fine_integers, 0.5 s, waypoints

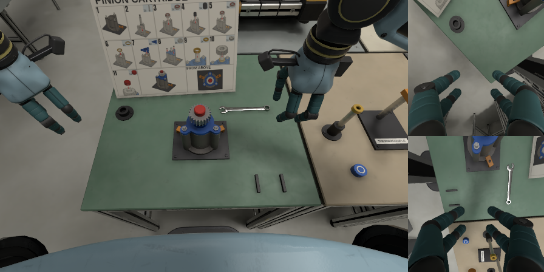R 375 -186 213, 1 1 -100, 100 -7 1, 38, tips 18 -27 131, 19 28 131, -19 26 131, -19 -27 131. L 368 291 215, 0 0 -100, -67 -74 0, 54, tips 19 35 131, 19 -35 131, -19 -35 131, -19 35 131. Base. Camera 119 -2 544, 49 -1 -87, -3 -100 0
37500,-18624,21278,22912,21450,239,3830,1842,-2694,13137,1857,2756,13094,-1857,2650,13098,-1857,-2657,13092,36849,29150,21529,29285,-11313,83,5422,1908,3546,13062,1857,-3496,13096,-1857,-3537,13074,-1857,3542,13073,0,0,0

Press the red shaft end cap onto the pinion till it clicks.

36835,-22044,21761,22195,22204,-3,3871,1843,-2691,13141,1857,2766,13036,-1857,2602,13050,-1857,-2609,13044,36878,29147,21522,29310,-11324,68,5441,1907,3580,13063,1857,-3595,13099,-1857,-3579,13078,-1857,3562,13074,0,0,0
